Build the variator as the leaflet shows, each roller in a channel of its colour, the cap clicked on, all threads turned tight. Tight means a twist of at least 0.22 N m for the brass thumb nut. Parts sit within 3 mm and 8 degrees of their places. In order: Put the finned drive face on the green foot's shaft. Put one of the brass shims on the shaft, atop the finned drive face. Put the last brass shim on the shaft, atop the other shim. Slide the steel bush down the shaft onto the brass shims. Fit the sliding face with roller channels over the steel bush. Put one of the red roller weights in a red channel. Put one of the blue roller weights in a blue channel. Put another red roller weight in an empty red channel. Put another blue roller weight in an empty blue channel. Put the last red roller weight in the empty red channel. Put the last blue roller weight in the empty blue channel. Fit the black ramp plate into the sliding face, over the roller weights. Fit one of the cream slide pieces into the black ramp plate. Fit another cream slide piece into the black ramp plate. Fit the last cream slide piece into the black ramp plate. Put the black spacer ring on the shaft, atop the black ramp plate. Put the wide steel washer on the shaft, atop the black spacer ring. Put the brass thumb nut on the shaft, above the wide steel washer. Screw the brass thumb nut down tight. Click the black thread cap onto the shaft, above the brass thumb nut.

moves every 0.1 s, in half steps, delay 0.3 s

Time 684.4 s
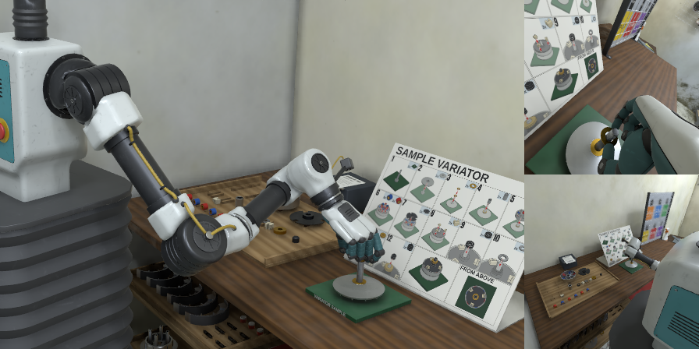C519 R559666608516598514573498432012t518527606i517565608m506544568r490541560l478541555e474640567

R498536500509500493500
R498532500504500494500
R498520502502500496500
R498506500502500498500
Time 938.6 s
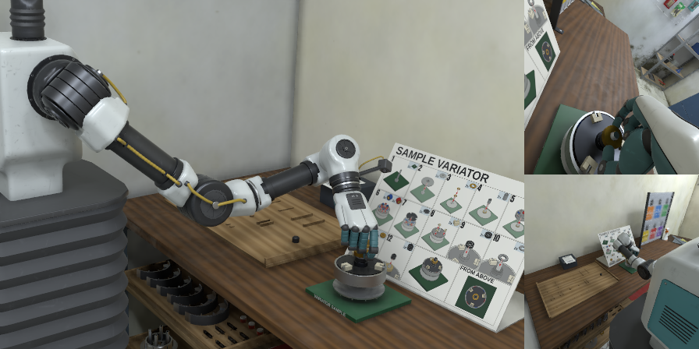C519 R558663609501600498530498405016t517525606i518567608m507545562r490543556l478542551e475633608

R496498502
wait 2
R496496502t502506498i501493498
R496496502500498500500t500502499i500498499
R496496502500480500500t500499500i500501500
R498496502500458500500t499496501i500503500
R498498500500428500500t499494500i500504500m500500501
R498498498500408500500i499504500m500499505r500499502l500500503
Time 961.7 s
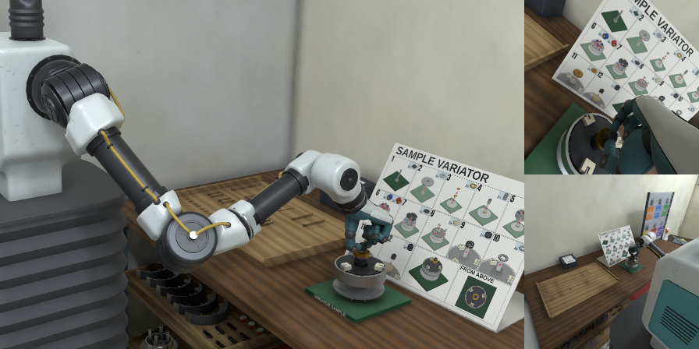C519 R559659609502600502580497561005t518532606i519560608m507545563r490542556l478542551e471635559

R498514502
R498518502
Rt501514493
hold
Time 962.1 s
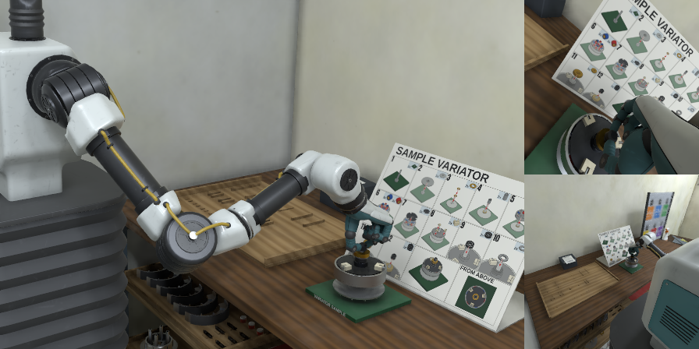C519 R560659609503600502580496561005t518532606i518560608m507545563r490543556l478542551e471635559

hold
R500510502
R500504502
R500496502
R500492502
R500490502
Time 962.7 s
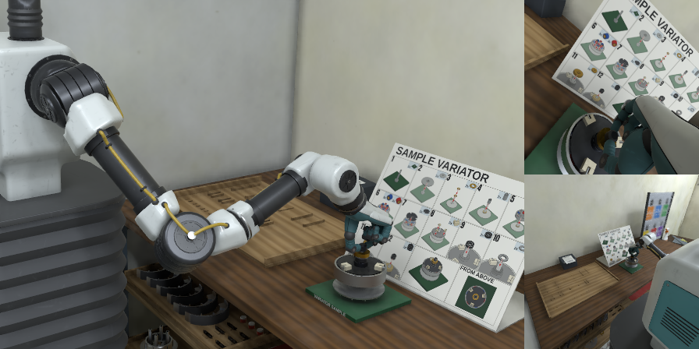C519 R559660608503600502579496561005t518532606i518560608m507545563r490543556l478542551e471635559

hold
hold
R498494502
R498498502
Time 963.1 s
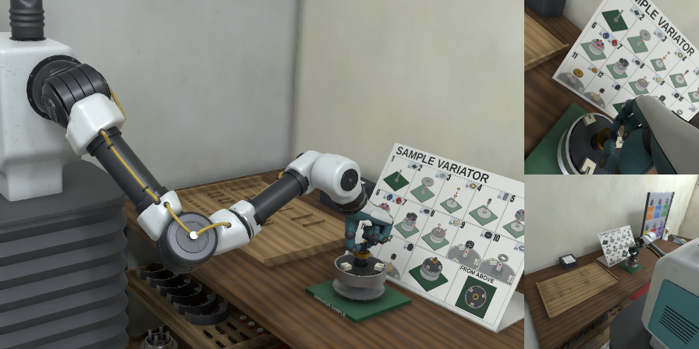C519 R559659608502600502579497561005t518532607i518560608m507545563r490543556l478542551e471635559

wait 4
Rt500507497i501492496
Rt500500501i500499500
Rt500498500i500502500
Rt500495500i500504500
Rt499493500i499509499m500499503r500499502l500499501
Rt499492501i499508499m500499506r500500504l501497503
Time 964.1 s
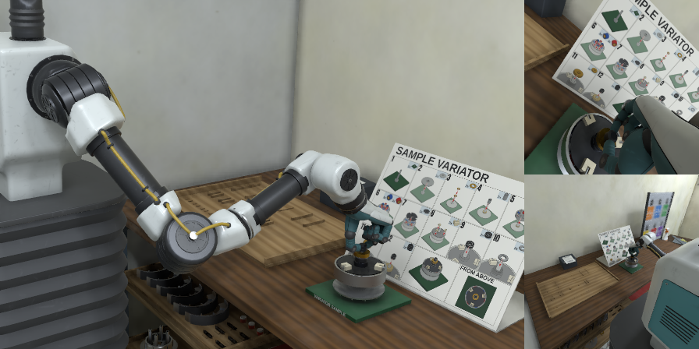C519 R559659609502600502580497561005t518532607i518560608m507545563r490543556l478542551e471635559

R498496502t499498500i499504500m500500506r500499503l500499504
Rm500500506r500498506l500499503
Rm500500505r500498505l501499505
Rr500499505
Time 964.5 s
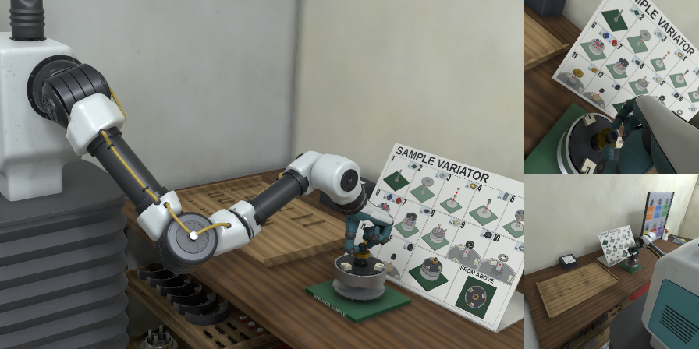C519 R560660609502600502580497561018t518523607i517569608m507544568r490542559l478540553e471635559

Ri500500499r500500502l501500504
Rm500500501r500500502
Rr500500501l500500501
hold
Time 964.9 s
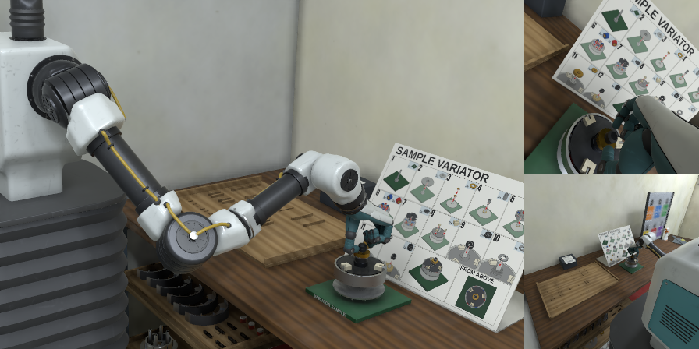C519 R560660609502600502580497561016t517525607i517569608m506544573r490540564l479539558e471635559

R498484502
R498462502
R498432500
R496408500
R496402500
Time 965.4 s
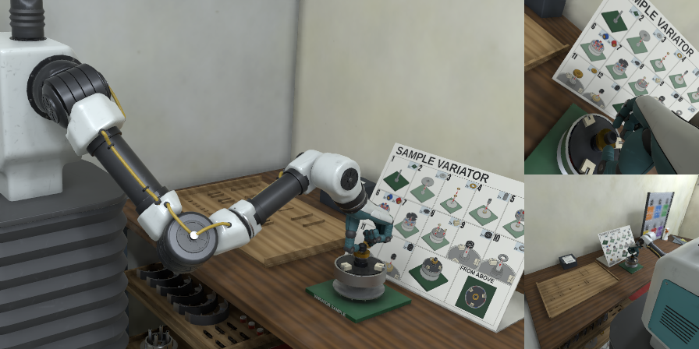C519 R560657609502600502579497561016t517525607i517569607m506544574r490540566l479539560e472634559

R498416502
R498444500
R498472502
hold
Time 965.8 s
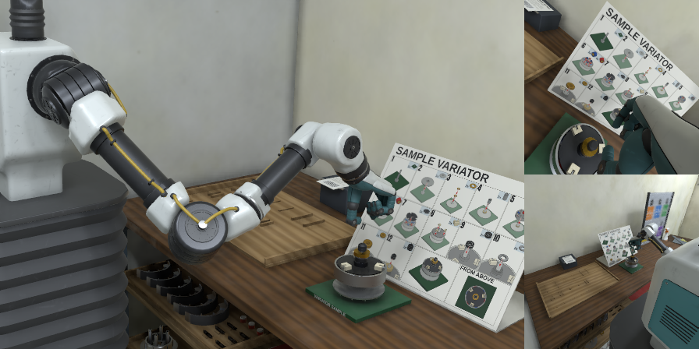C519 R560642609503600502580497561016t517525607i517569607m506544574r490540566l479539560e476629557

hold
hold
hold
hold
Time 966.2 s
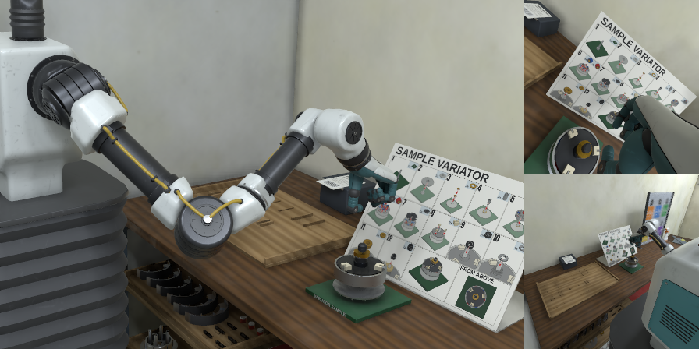C519 R560637609502600502580497561016t517525607i517569607m506544574r490540566l479539560e478627558

hold
hold
hold
hold
